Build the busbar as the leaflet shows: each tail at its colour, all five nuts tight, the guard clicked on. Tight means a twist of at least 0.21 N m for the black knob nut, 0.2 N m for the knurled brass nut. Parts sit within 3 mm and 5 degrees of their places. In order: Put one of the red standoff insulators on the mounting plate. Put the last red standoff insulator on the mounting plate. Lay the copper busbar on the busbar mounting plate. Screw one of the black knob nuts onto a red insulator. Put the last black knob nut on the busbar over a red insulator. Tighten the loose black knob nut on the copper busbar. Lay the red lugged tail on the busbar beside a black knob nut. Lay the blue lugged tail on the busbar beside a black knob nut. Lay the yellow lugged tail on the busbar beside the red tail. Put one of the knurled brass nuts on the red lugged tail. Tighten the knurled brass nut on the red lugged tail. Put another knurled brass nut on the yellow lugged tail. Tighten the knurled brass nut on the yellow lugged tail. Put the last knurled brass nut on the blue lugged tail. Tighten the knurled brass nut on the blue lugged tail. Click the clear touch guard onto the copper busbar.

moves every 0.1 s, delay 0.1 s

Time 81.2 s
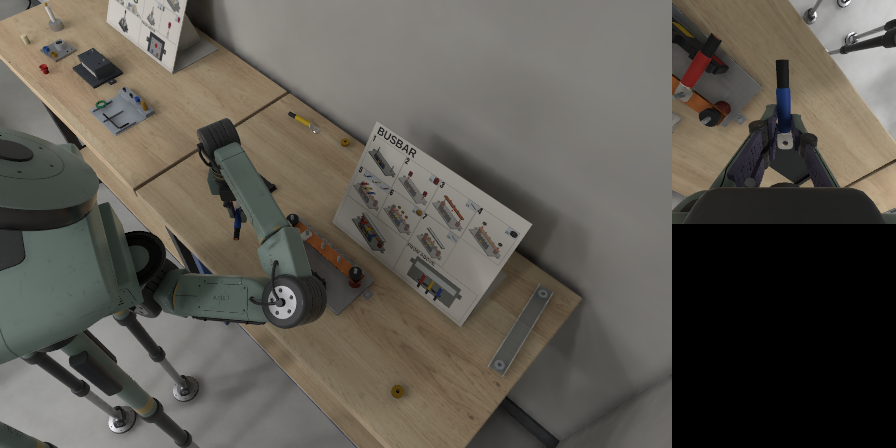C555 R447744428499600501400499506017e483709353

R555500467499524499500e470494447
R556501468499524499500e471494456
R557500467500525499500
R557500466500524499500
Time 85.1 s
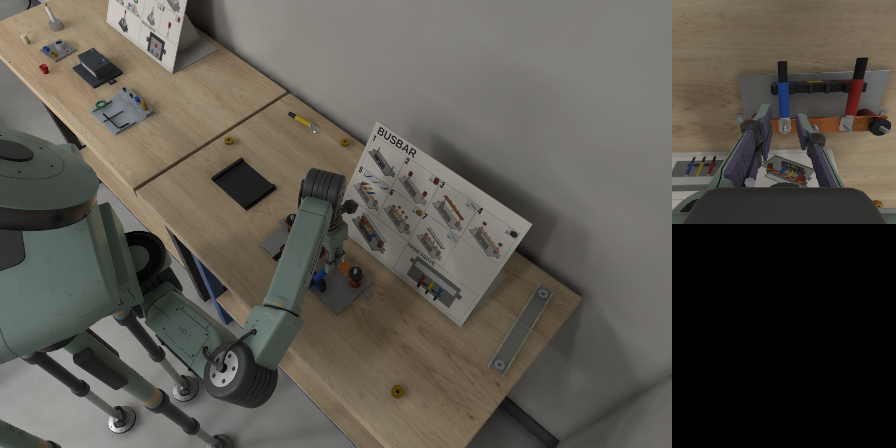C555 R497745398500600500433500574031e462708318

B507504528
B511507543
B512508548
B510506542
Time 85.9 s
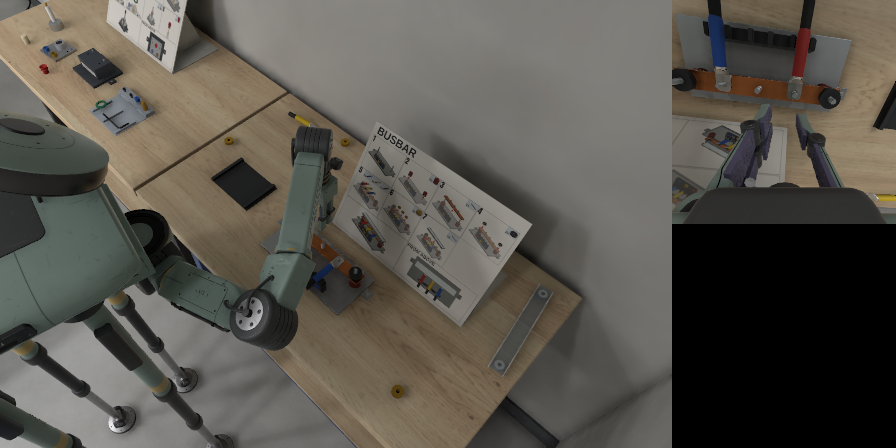C555 R492746427500600500422500562031e470708342

hold
hold
hold
R498500516500507500504
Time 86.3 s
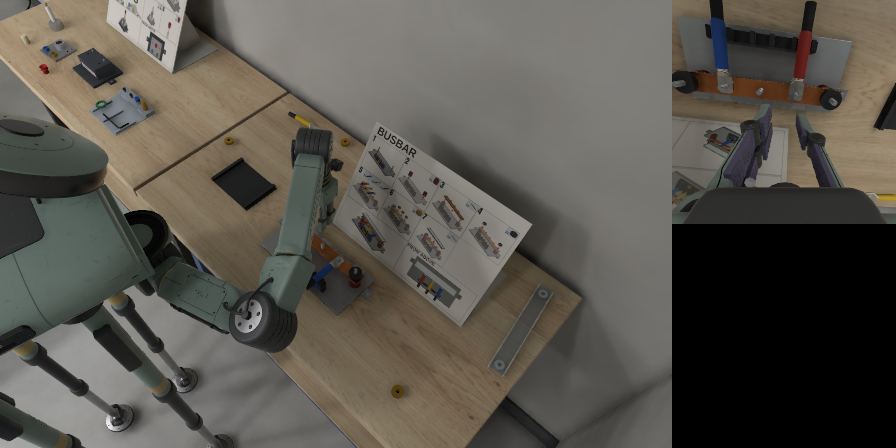C555 R492746426500600500422500563031e470708342

R496500533500514500500
R494500548499520500500
R494500556500524500500e516482548
R494500560501526500500e520495553
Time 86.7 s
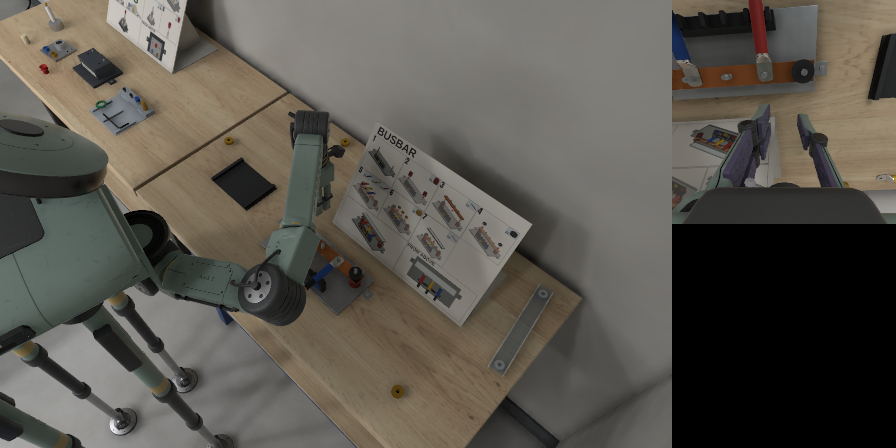C555 R490746442500600499438500579035e474702352

R493500561501526500500e517497556
R493500561501526500500e515502558
R493499561501526499500e511502559
R493500560500526499500e504498558
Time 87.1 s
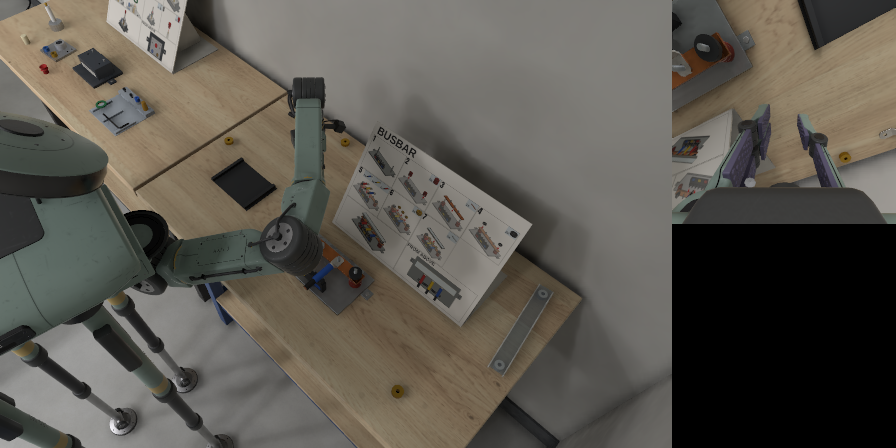C555 R488745468499600500474500596035e481701377

R493500560501526499500e498496558
R493500561501526499500e498506560
R493500562501526499500e494508561
R493501562501527500500
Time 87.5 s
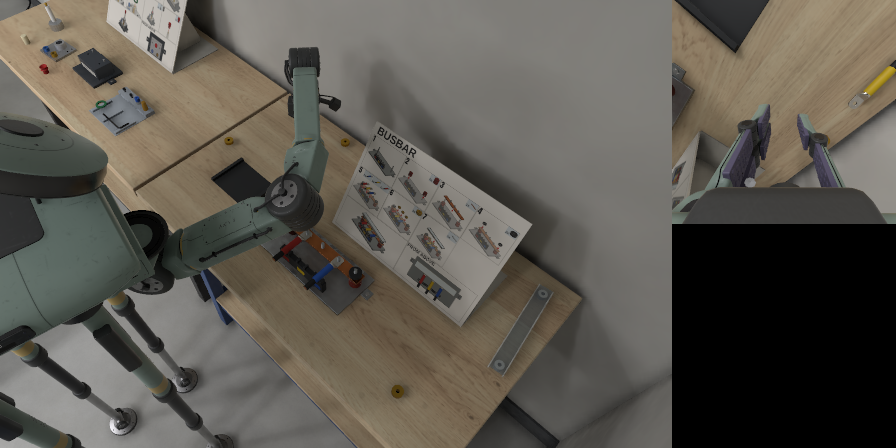C555 R485745495500600499512501599035e482701403

R493501560501527499500
R493505561501530499500
R493512559501531499500
R495523547501522499500
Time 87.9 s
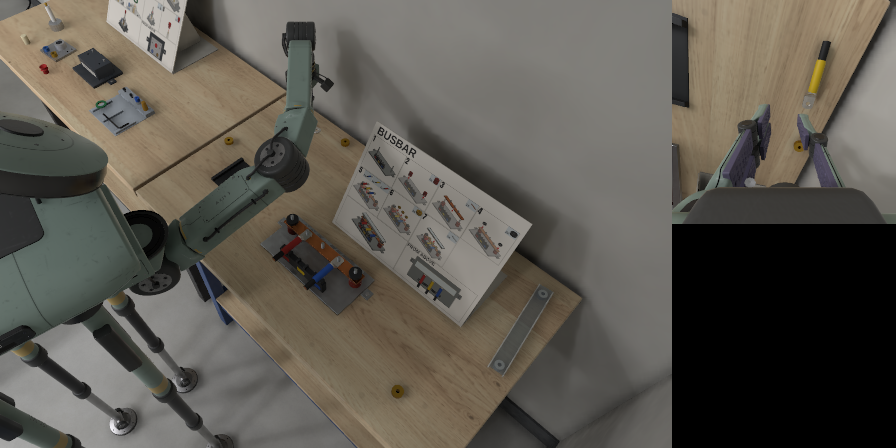C555 R482747521499600499552501585035e474702430

R497532533501510499500
R500530518
R500524507
R501514500
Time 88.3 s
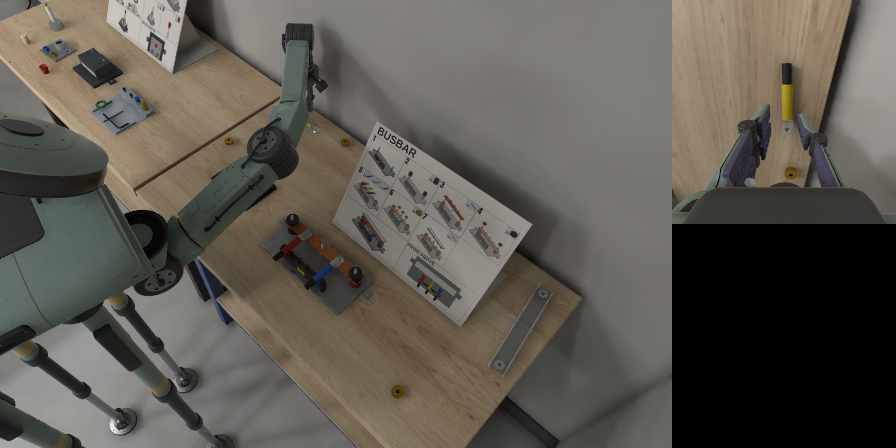C555 R480758533500600500564501577035e467709445

hold
hold
hold
R501508501
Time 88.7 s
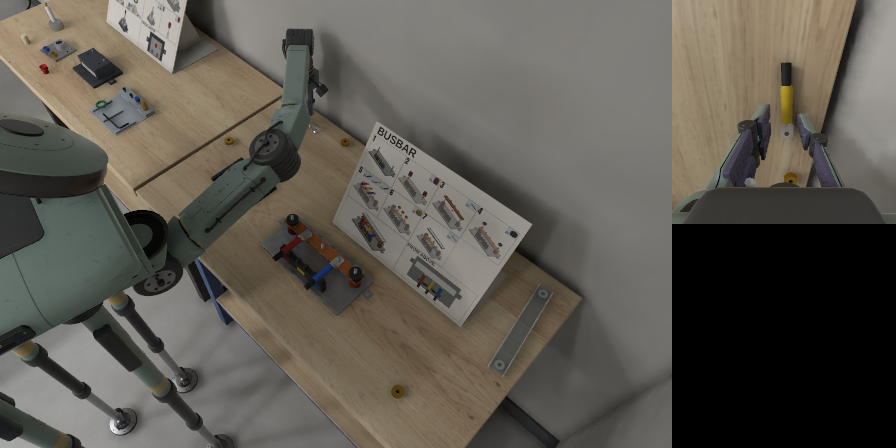C555 R481761533500600500564500577035e469711444

R502515501500499500500
R502516501500498500500
R502513501
R501507501500499500500
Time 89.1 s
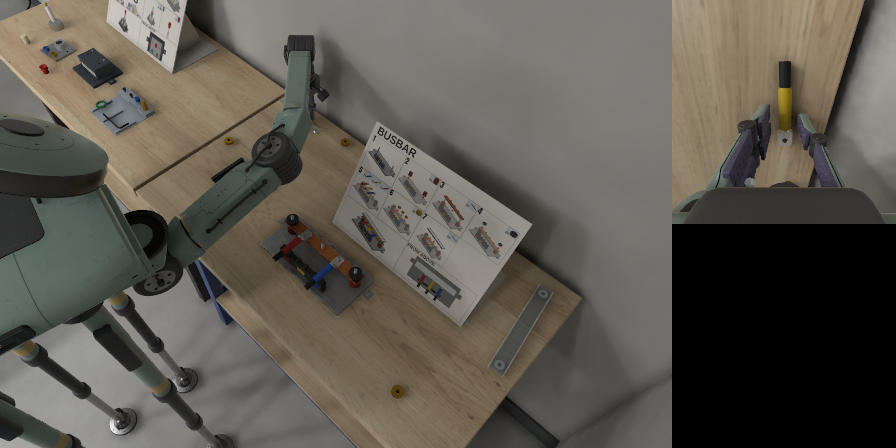C555 R481766533500600500563500578035e470713444

hold
R500500500
hold
R500500500500500500473
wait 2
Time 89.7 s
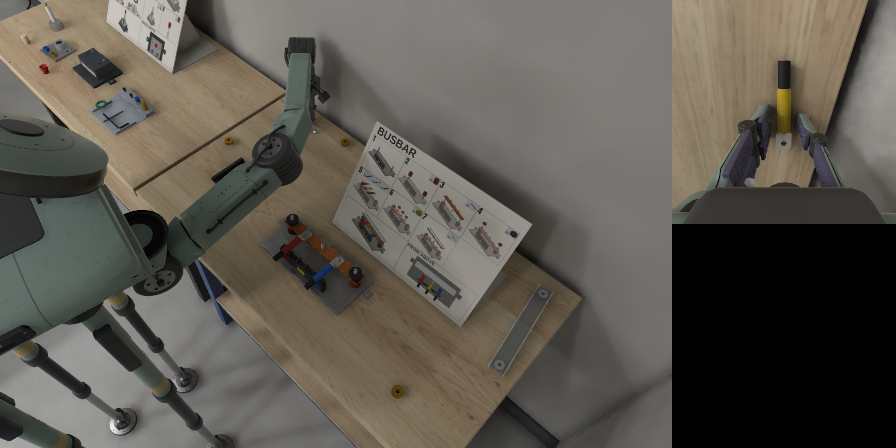C555 R482767533500600500562500578035e470714444

hold
hold
hold
hold
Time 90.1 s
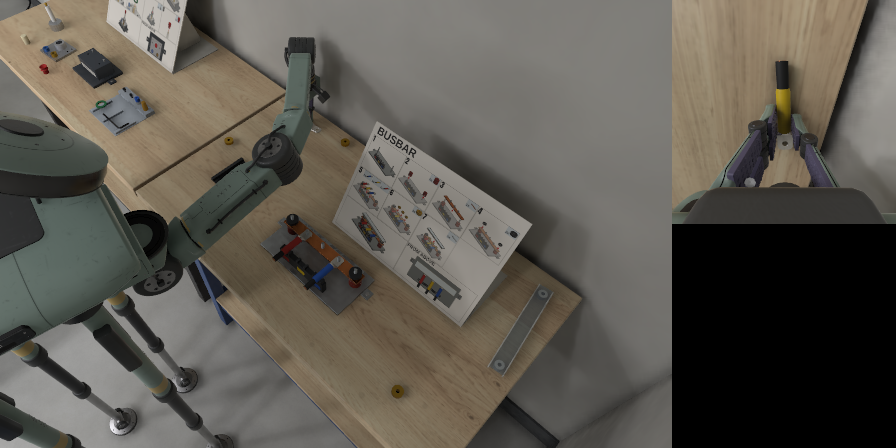C555 R482767533500600500562500578018e470714444

hold
R500497500
R500484500
R500468498
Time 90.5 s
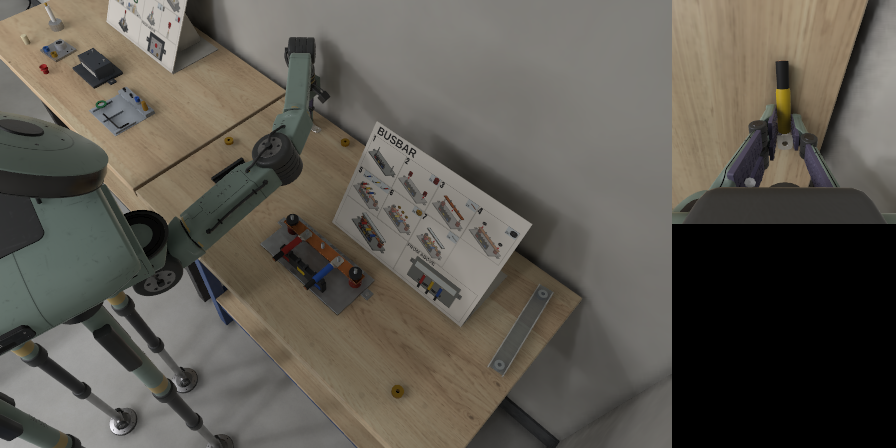C555 R482767533500600500562500578017e470714444

R500455489
R502452476500498500500
R503465459500488500500
R503478446499479501500
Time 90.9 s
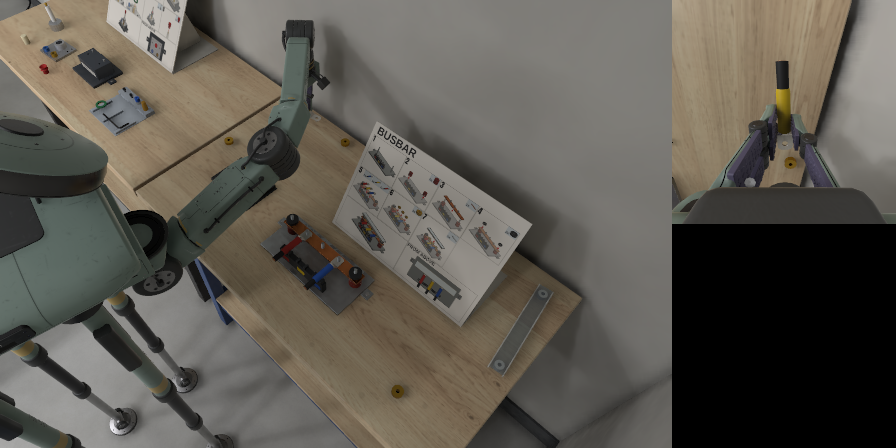C555 R482750529501600500561499579017e469706440

R504491440499477501500
R504497439499478501500
R504500438499479501500e519502439
R503501438499480501500
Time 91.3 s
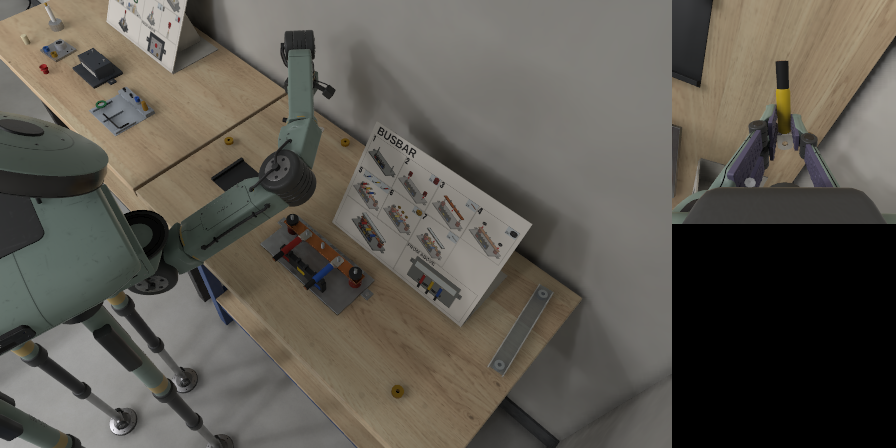C555 R483744504501600501533499594017e479699414

R503501437499480501500
R503500437499480501500
R504500437498479501500
R504501438498480501500
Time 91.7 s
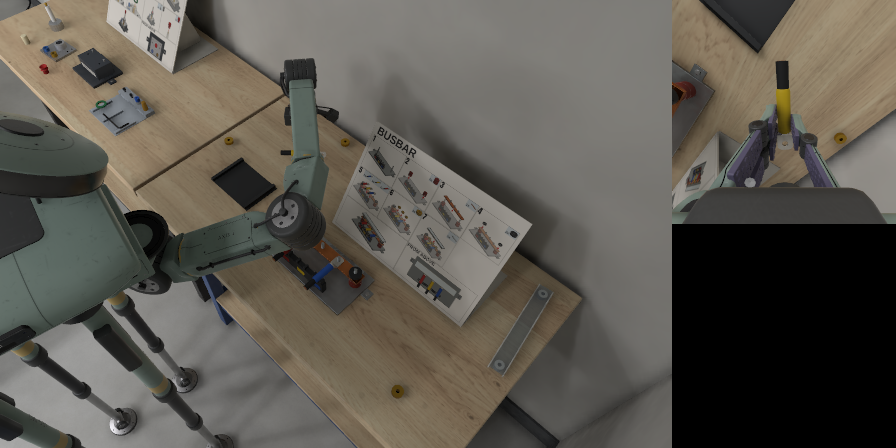C555 R484744477501600501504499600017e483701388

R504501438499480501500e496517444
R503501439499480501500e494522446
R504500437499479501500e483509443
R504500438499480501500e474500442
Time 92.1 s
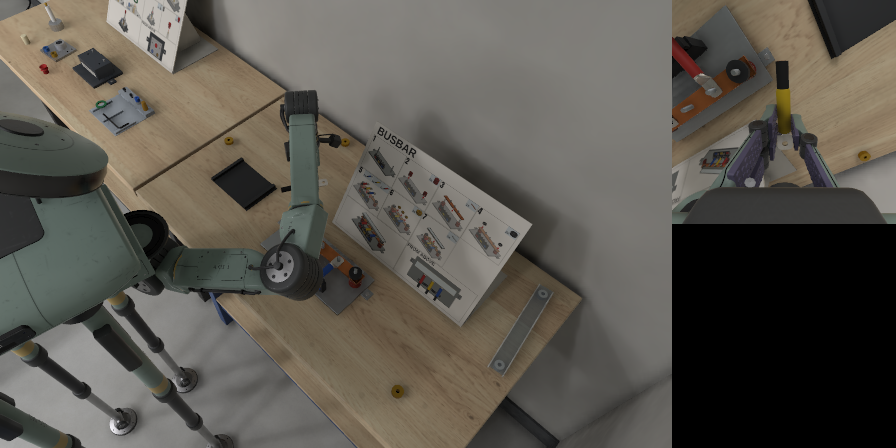C555 R486744450501600501474500597017e481708363

R503500438499480501500e468498443
R503501440499480501500e465499448
R503502444499480501500e465503453
R503505451500481501500e468505462
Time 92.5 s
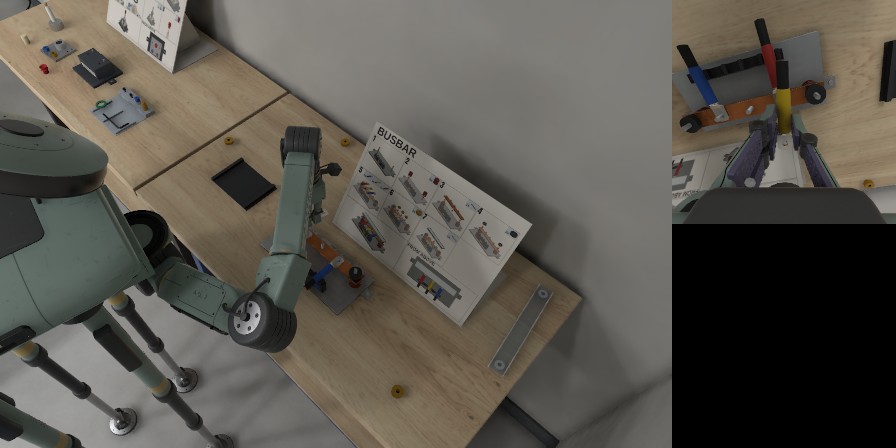C555 R487745423500600500446500584017e467708338

R502511466500488500500e473501473
R501513483e485501486
R500509493e495501496
R501503498e499500499
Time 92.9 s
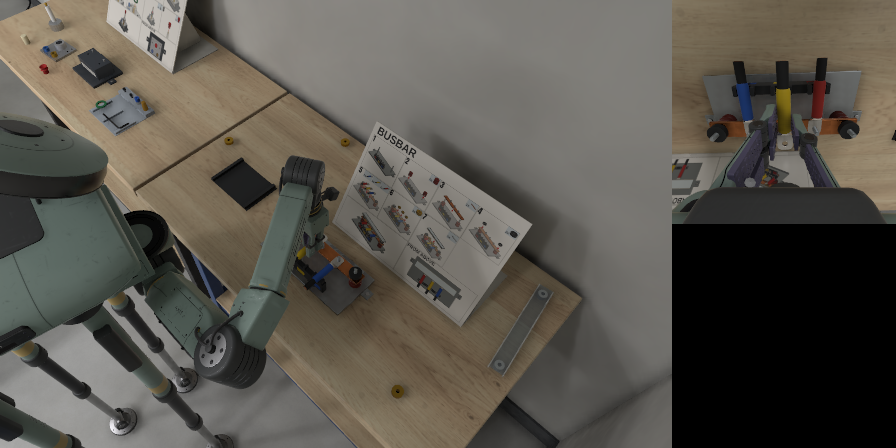C555 R487748408500600500432500574017e456709326

hold
hold
R500504500
R500507500
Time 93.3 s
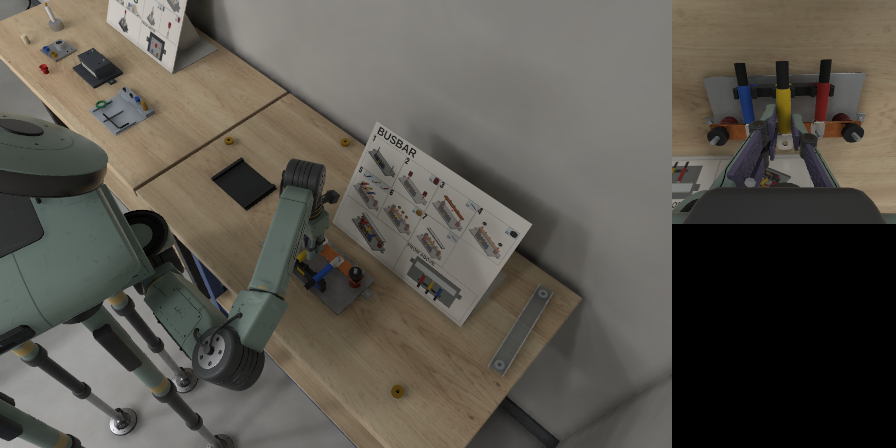C555 R488749408500600500432500574017e456710326

R500510500
R499512500
R500512500
R500511500
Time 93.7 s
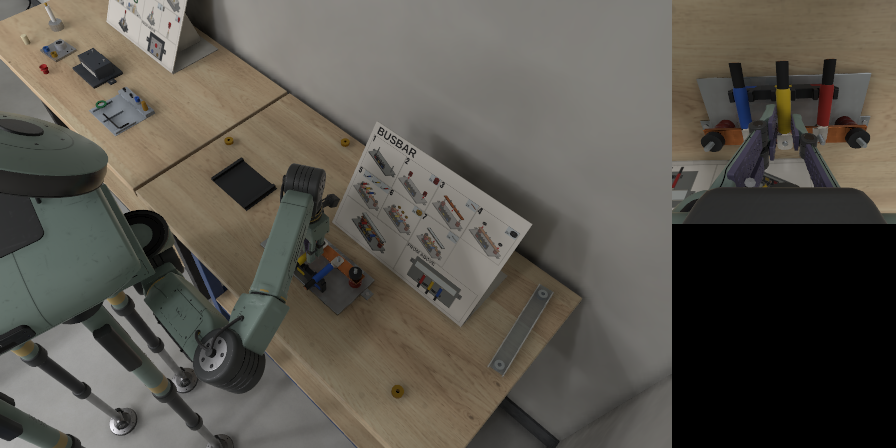C555 R488753408500600500432500574017e456712325

R500506500
hold
hold
R500501500500500500524
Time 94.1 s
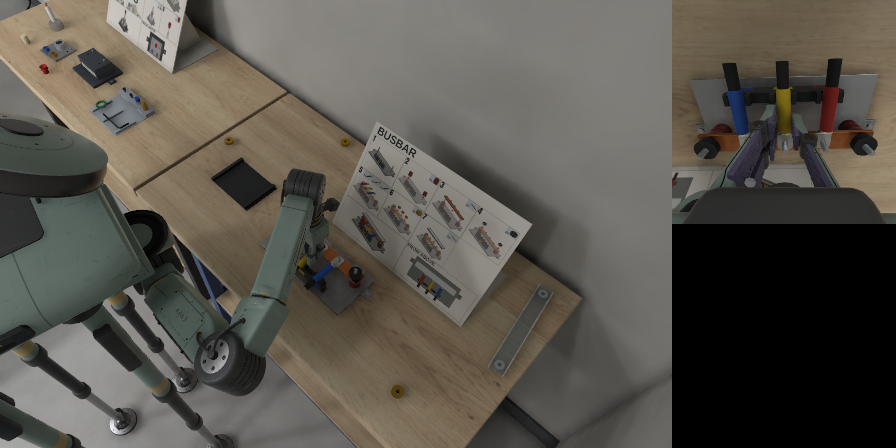C555 R488756408500600500432500574017e456713325

hold
hold
hold
hold
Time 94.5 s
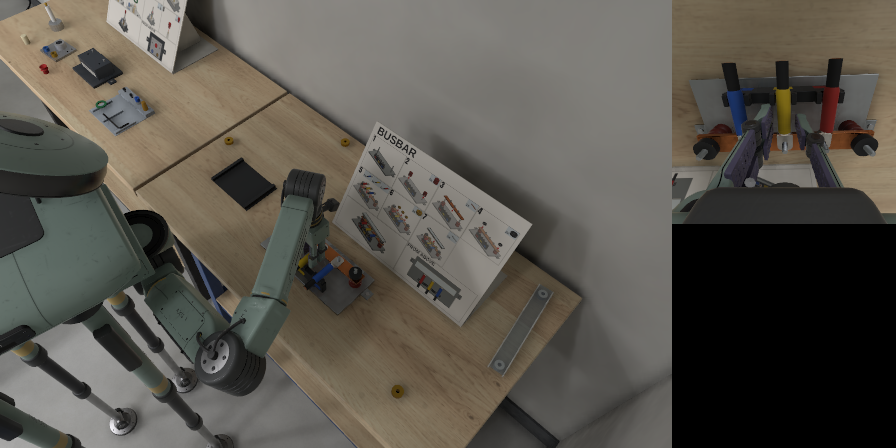C555 R488757408500600500432500574033e456713325

hold
R500491501
R499477502
R491471513500498501500
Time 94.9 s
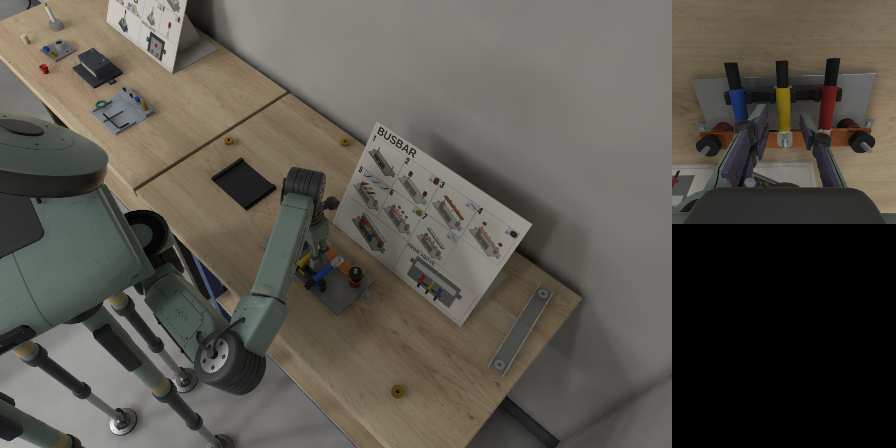C555 R488754408500600500432500574041e456712325

R480478532500493500500
R472488547499490500500
R469496551499490500500
R468499552500490500500
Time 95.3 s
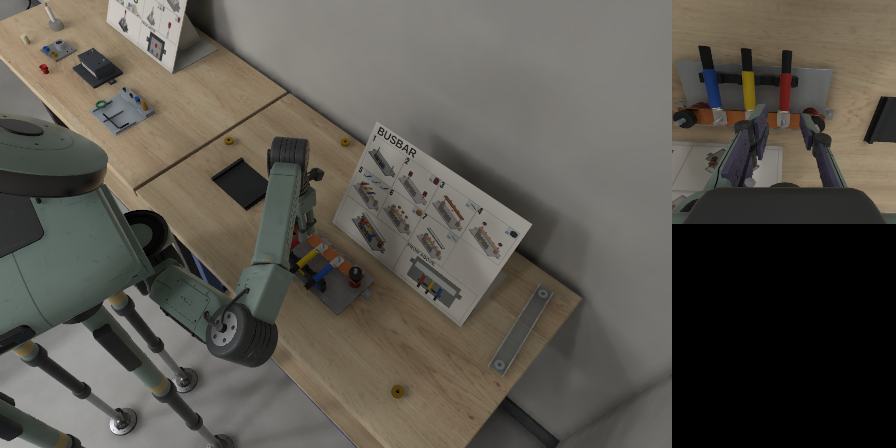C555 R478746423500600499425501566041e462704334

R469500551501490501500
R469501551501489501500e530502551
R468501553501489501500e529504557
R468501553501490500500e526506561
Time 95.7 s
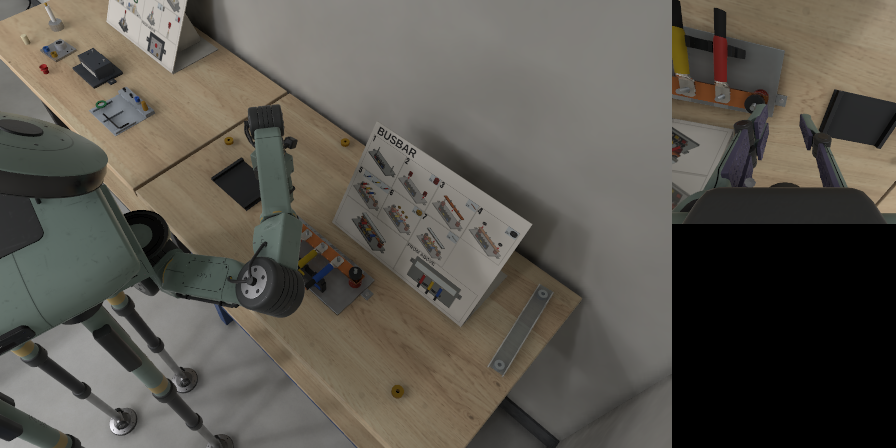C555 R465746445500600499415500553041e473699354

R468499552501490500500e521505564
R468500552501489500500e512500563
R468501553501489500500e504495563
R469500552501490500500e504507565
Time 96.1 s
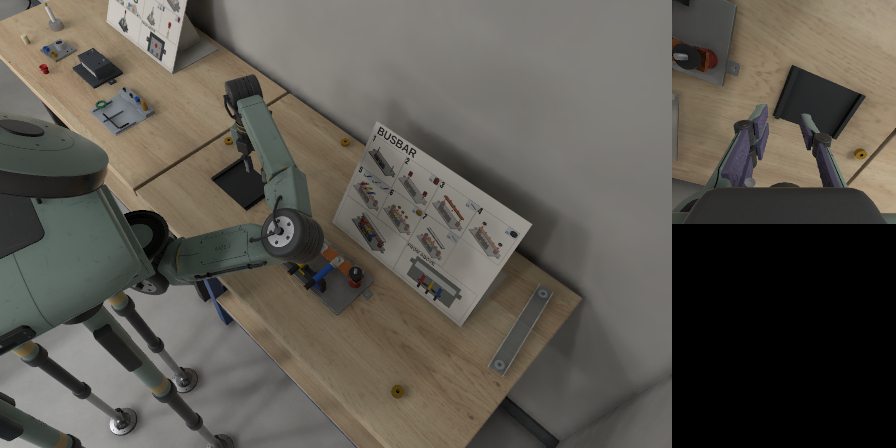C555 R451746468500600499408500540041e482700382

R469499552501490500500e500509566
R468501553501490501500
R469501551501490500500
R469503551501488500500
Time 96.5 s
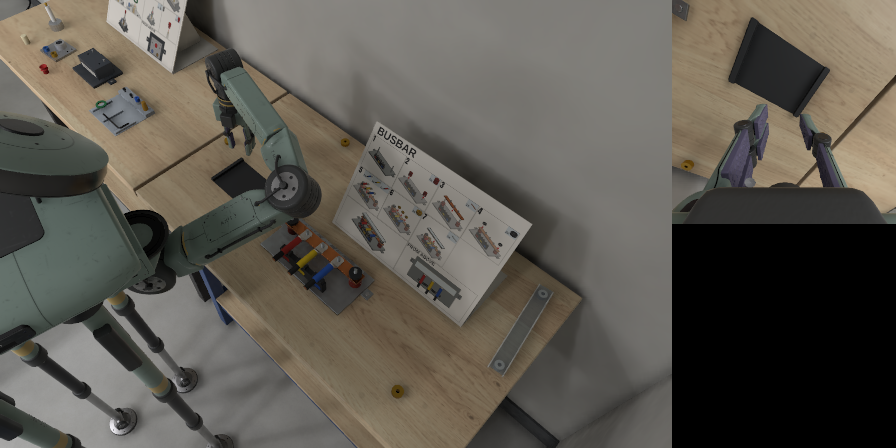C555 R437746491499600499403500525041e481701410

R470508551501487500500
R474518545501489500500
R481530534
R489533520
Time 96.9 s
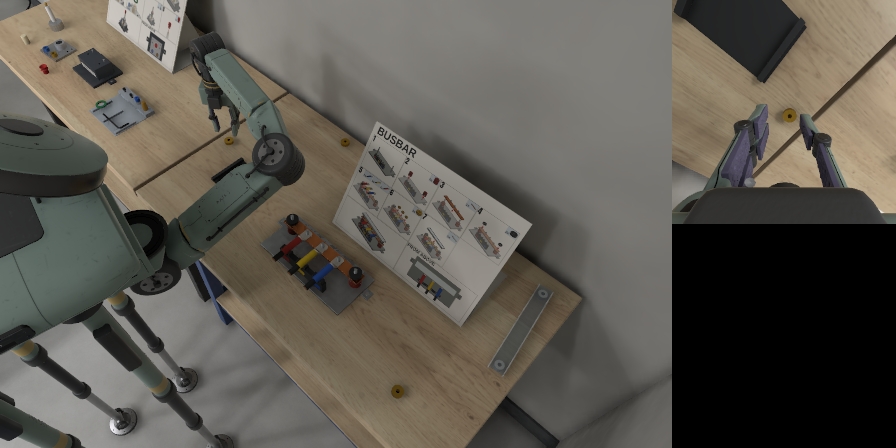C555 R425751511500600499400500509041e472703433

R496528509
R501518502
hold
hold
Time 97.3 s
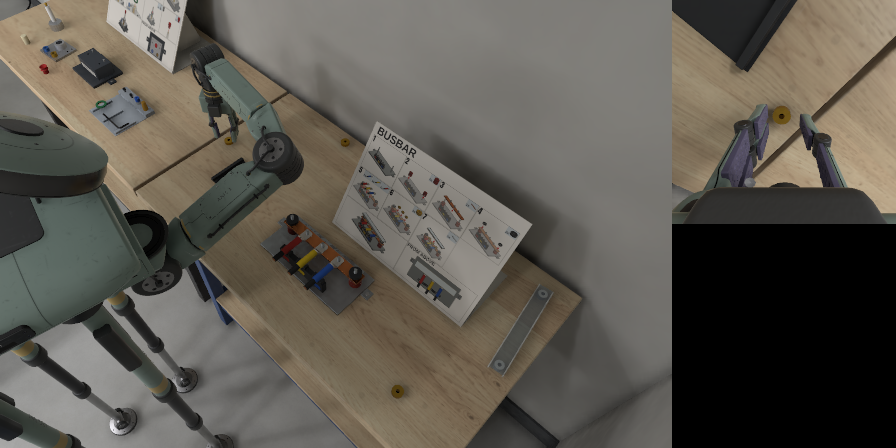C555 R423761514500600499400500509041e471708439

hold
hold
hold
R501500500
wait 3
R501507500
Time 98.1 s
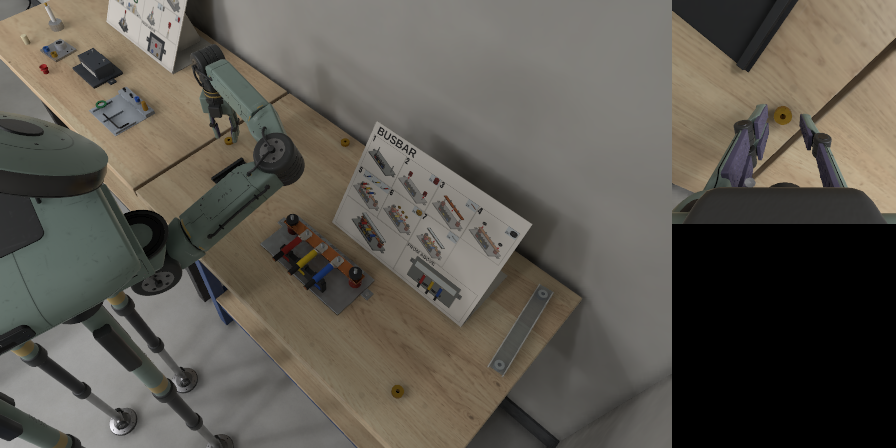C555 R424761514500600500400500509041e472708438

R501513501
R501514501
R501510501
R501505500
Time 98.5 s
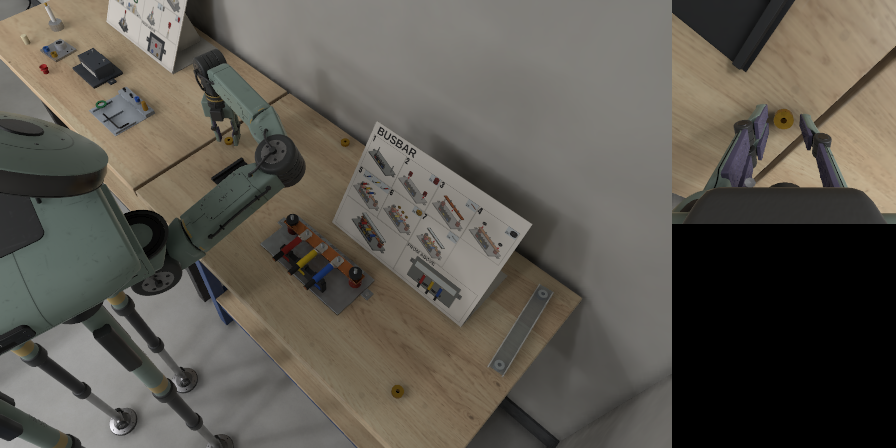C555 R424765515500600500400500509041e472710438

hold
hold
R500500500500499500473
hold
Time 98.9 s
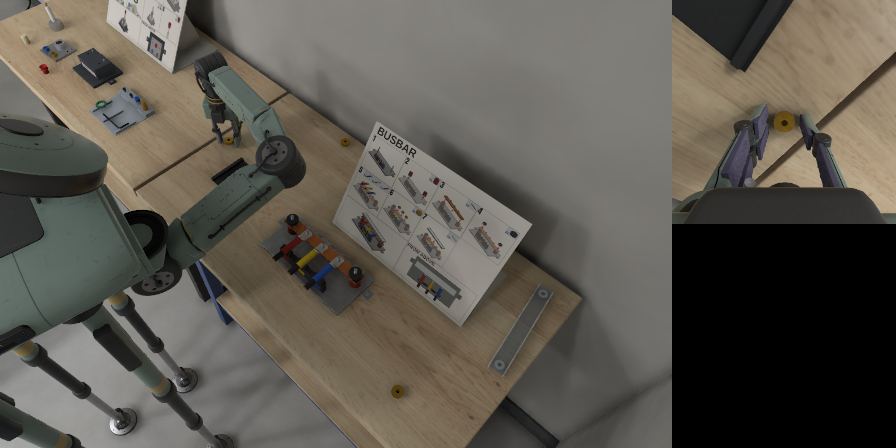C555 R424767515500600500400500509041e472710438

hold
hold
hold
hold
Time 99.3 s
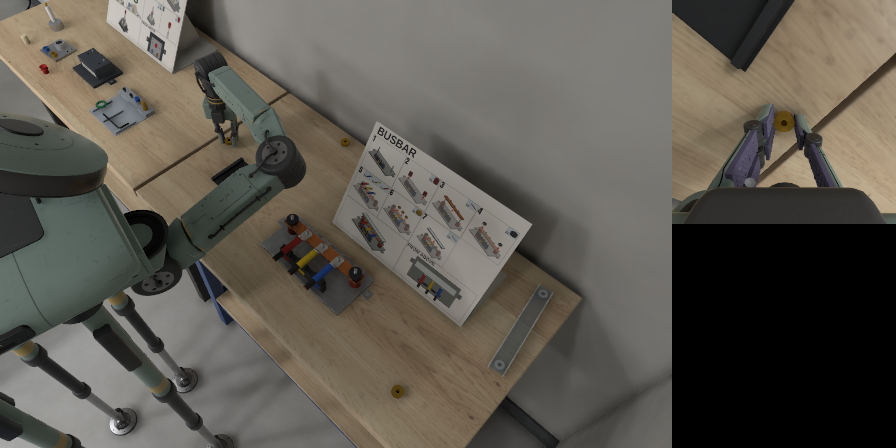C555 R424767515500600500400500508025e472710438

hold
hold
R500498500
R500484500
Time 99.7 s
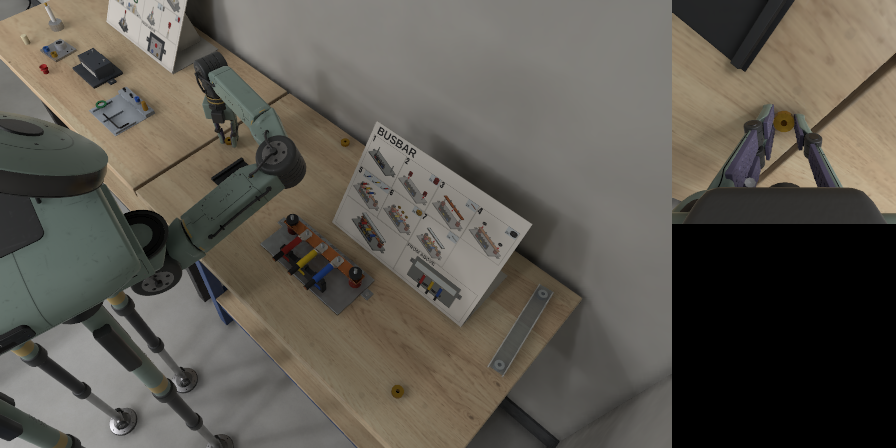C555 R424767515500600500400500508025e472710438

R501469498
R506457491
R513454481500496500500e504484481
R521466469500478500500e514496471
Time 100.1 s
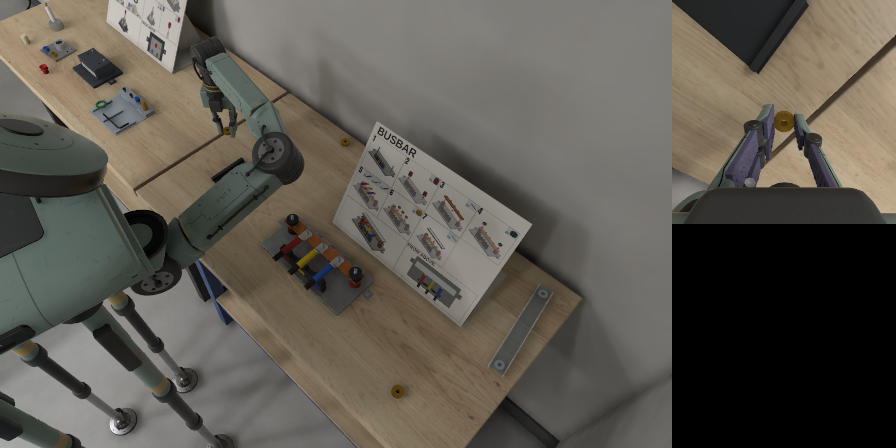C555 R426752512500600500400500508025e472705436

R528481459499460500500e522509465
R533491453499454500500
R534497451499457500500e523512452
R534500450499459500500e518507446
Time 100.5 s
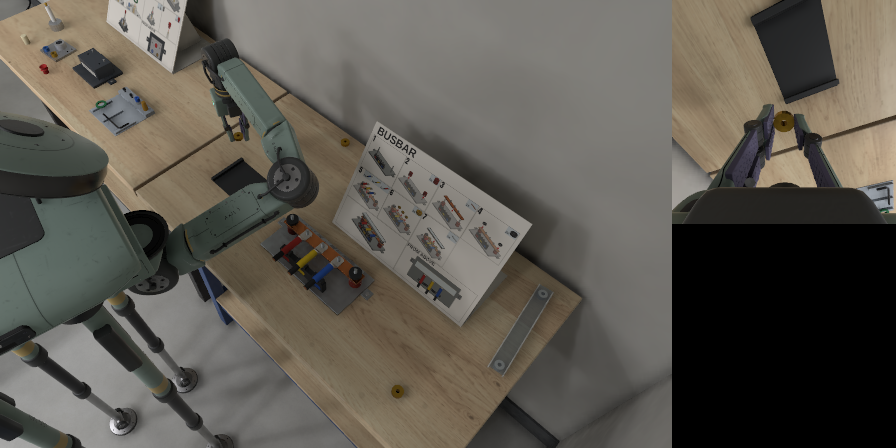C555 R438744494500600501411500455025e480707421

R534501449499459500500e513503441
R535501449499459500500e507498437
R535501450499459500500e501496436
R535501450499459499500e497499436
